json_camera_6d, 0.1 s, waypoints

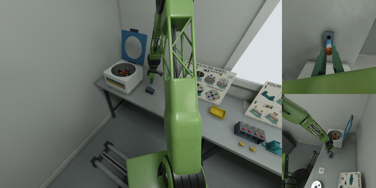R 99 -101 1028, 0 69 72, -21 71 -68, 17. Base. Head -12 46. Camera 794, 0 -69 -72
{"arm": {"position": [0.099, -0.101, 1.028], "rotation": [0.978, 0.151, -0.141, -0.207, 0.708, -0.675], "gripper": 0.017}, "base": [0.000, 0.000, 0.000], "head": [-0.209, 0.804]}

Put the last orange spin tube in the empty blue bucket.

{"arm": {"position": [0.083, -0.121, 1.012], "rotation": [0.981, 0.139, -0.135, -0.193, 0.709, -0.679], "gripper": 0.009}, "base": [0.000, 0.000, 0.000], "head": [-0.206, 0.802]}
